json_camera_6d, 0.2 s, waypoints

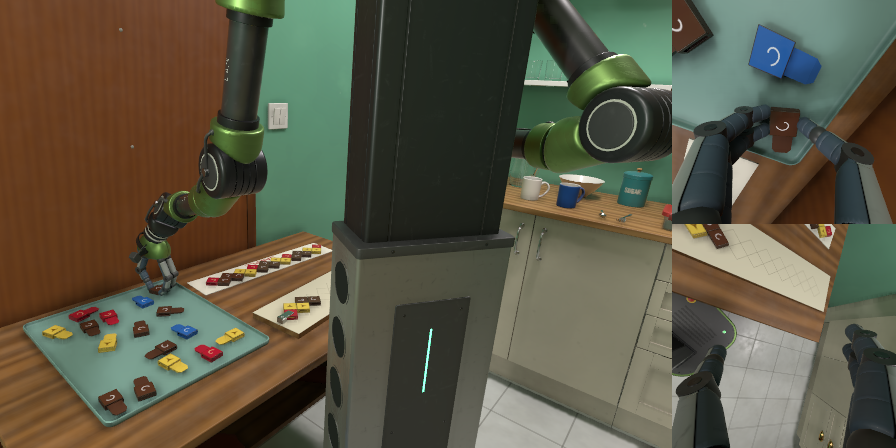R 198 10 1042, -21 61 76, 28 -71 65, 126, tips 0 -75 146, 12 74 147, -12 74 147. L -480 168 1176, -5 95 32, -94 -15 30, 28, tips 0 23 146, 12 -22 147, -12 -22 147. Base. Camera 570, 5 -95 -31
{"right": {"position": [0.198, 0.010, 1.042], "rotation": [-0.938, -0.346, 0.022, 0.277, -0.710, 0.647], "gripper": 0.126, "thumb": [0.000, -0.075, 0.146], "index": [0.012, 0.074, 0.147], "middle": [-0.012, 0.074, 0.147]}, "left": {"position": [-0.480, 0.168, 1.176], "rotation": [-0.335, 0.283, -0.898, -0.941, -0.147, 0.305], "gripper": 0.028, "thumb": [0.000, 0.023, 0.146], "index": [0.012, -0.022, 0.147], "middle": [-0.012, -0.022, 0.147]}, "base": [0.000, 0.000, 0.000]}

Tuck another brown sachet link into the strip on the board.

{"right": {"position": [0.197, 0.010, 1.042], "rotation": [-0.938, -0.346, 0.022, 0.277, -0.710, 0.647], "gripper": 0.126, "thumb": [0.000, -0.075, 0.146], "index": [0.012, 0.074, 0.147], "middle": [-0.012, 0.074, 0.147]}, "left": {"position": [-0.473, 0.147, 1.170], "rotation": [-0.277, 0.291, -0.916, -0.960, -0.129, 0.250], "gripper": 0.013, "thumb": [0.000, 0.018, 0.144], "index": [0.012, -0.018, 0.146], "middle": [-0.012, -0.018, 0.146]}, "base": [0.000, 0.000, 0.000]}
